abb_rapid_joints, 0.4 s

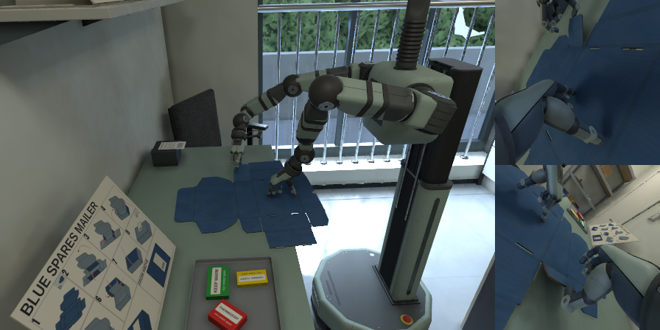R joints 87 12 -4 36 -67 -25 -45, 593 -126 53, 6 26 -97, 18 95 26, 32, tips 11 8 91, 13 70 91, 5 36 62, -9 34 55. L joints 107 3 38 110 32 29 -6, 441 27 16, -12 0 -99, -96 26 12, 61, tips 13 11 103, 11 -88 104, 5 -36 62, -8 -33 56. Torso joints 733. Base. Camera 599 1022 693, -3 -88 -48, -100 5 -2
T_ROB_R: MoveAbsJ [86.8,11.7,-4.2,36.1,-67.5,-24.9,-45.1], vmax, fine, tool0;
T_ROB_R: g_MoveTo 32.1;
T_ROB_R: Set_thumb [11.0,8.3,90.9];
T_ROB_R: Set_index [13.0,69.6,91.3];
T_ROB_R: Set_middle [4.9,36.3,62.5];
T_ROB_R: Set_ring [-8.6,33.8,55.4];
T_ROB_L: MoveAbsJ [107.2,3.1,38.3,110.0,32.1,28.6,-6.3], vmax, fine, tool0;
T_ROB_L: g_MoveTo 60.5;
T_ROB_L: Set_thumb [12.5,10.7,103.1];
T_ROB_L: Set_index [10.6,-88.4,103.7];
T_ROB_L: Set_middle [4.9,-36.5,62.4];
T_ROB_L: Set_ring [-8.4,-33.4,55.7];
Set_torso [732.7];
Set_base [0.0,0.0,0.0];

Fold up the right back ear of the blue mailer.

T_ROB_R: MoveAbsJ [93.6,0.8,-11.0,44.6,-60.6,-21.2,-42.8], vmax, fine, tool0;
T_ROB_R: g_MoveTo 30.6;
T_ROB_R: Set_thumb [15.1,9.5,89.9];
T_ROB_R: Set_index [13.0,70.0,91.4];
T_ROB_R: Set_middle [5.1,36.7,62.9];
T_ROB_R: Set_ring [-8.7,33.7,56.0];
T_ROB_L: MoveAbsJ [106.6,2.9,38.2,109.0,31.8,27.4,-6.9], vmax, fine, tool0;
T_ROB_L: g_MoveTo 61.2;
T_ROB_L: Set_thumb [12.4,10.0,103.5];
T_ROB_L: Set_index [14.5,-89.9,103.5];
T_ROB_L: Set_middle [4.8,-36.4,63.0];
T_ROB_L: Set_ring [-8.5,-32.9,56.1];
Set_torso [731.9];
Set_base [0.0,-0.1,0.0];
